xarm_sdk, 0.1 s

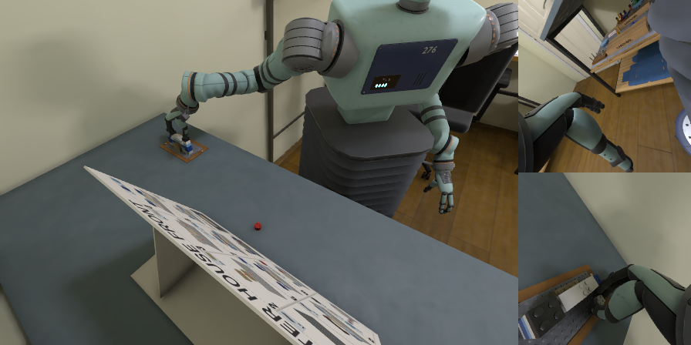R -27 -612 818, 0 0 -100, -49 -87 0, 19, tips 12 24 104, 20 55 105, 6 57 105. L 174 250 571, -1 0 -100, -100 0 1, 81, tips 13 10 103, 18 -89 104, 3 -90 105. Base. Camera 692 -419 1286, -73 6 -68, 12 99 -4
right.set_servo_cartesian([-26.5, -611.5, 817.7, 180.0, 0.0, -29.2])
right.set_gripper_position(205)
right.move_thumb(12.1, 23.9, 104.1)
right.move_index(20.2, 54.5, 105.0)
right.move_middle(5.7, 57.3, 105.5)
left.set_servo_cartesian([173.7, 250.3, 570.6, 179.7, 0.1, -90.0])
left.set_gripper_position(850)
left.move_thumb(12.7, 10.3, 103.3)
left.move_index(17.8, -89.0, 104.3)
left.move_middle(3.5, -89.5, 105.3)
base.move(0.0, 0.0, 0.0)

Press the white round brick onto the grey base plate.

right.set_servo_cartesian([-26.7, -611.5, 817.7, 180.0, 0.0, -29.2])
right.set_gripper_position(223)
right.move_thumb(12.2, 23.2, 104.1)
right.move_index(20.2, 56.3, 105.0)
right.move_middle(5.6, 57.1, 105.3)
left.set_servo_cartesian([173.7, 250.4, 570.6, 179.7, 0.1, -90.0])
